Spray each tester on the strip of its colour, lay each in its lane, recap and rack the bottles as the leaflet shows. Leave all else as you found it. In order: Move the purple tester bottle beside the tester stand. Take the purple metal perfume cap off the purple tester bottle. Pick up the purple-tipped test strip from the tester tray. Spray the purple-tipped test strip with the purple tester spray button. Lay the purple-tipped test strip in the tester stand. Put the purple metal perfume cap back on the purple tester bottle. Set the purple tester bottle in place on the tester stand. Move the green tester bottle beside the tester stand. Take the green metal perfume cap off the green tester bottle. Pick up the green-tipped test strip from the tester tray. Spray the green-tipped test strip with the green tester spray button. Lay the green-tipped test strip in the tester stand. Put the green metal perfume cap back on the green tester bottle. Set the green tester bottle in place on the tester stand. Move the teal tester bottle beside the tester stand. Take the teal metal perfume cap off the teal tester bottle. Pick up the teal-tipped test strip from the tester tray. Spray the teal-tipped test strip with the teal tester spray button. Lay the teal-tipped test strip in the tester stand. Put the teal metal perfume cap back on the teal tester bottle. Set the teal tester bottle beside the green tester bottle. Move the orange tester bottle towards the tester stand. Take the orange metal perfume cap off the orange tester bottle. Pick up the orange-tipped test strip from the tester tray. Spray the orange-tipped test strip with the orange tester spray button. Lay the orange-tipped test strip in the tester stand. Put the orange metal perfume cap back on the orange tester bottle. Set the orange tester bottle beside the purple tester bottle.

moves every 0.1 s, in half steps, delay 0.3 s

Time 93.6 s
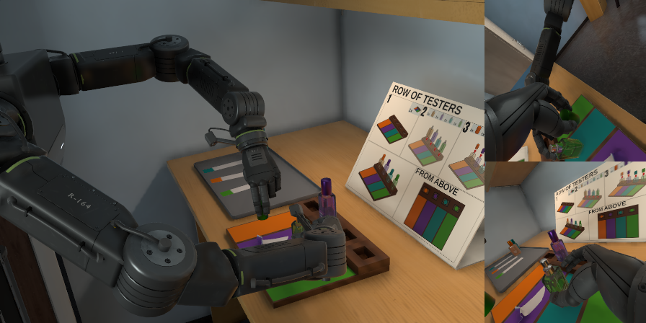C523 R522631460451548573583500556050t512508604i520571605m506570606r491534551l482533545e462588380 L496619461505600501484499599016t514475605i520447605m505446605r491464547l482465543e452555540

R500468453463496472500t500504500i500495500 L496566501t501483495m500508497
R499468452462496470500t500504500i500495500m500494500 L497542503
R499468452462496470500t500504500i500494500m500494500 L497524503t501486496i499506498m500507497
R499468452460496472500t500504500i500494500m500494500 L499512501t500488496i499505498m500506497
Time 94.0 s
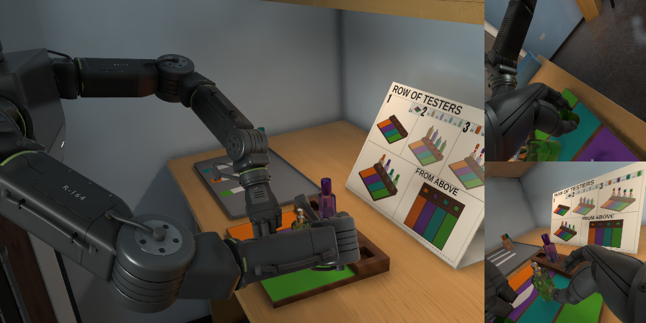C523 R525626451456563564582500557034t512516604i520563606m506562606r491534556l482532550e463580372 L496638460504600501484499599016t513475605i519447605m505446605r491464547l482465543e451566537

R498468450460496472500t500504500i500494500m500494500
R498468450460496472500t500505500i500494500m500494500e498438469 Lm500506498
R498468450460496472500t500505500i500494500m500494500 Li500505499
R499470452460496472500t500505500i500494500
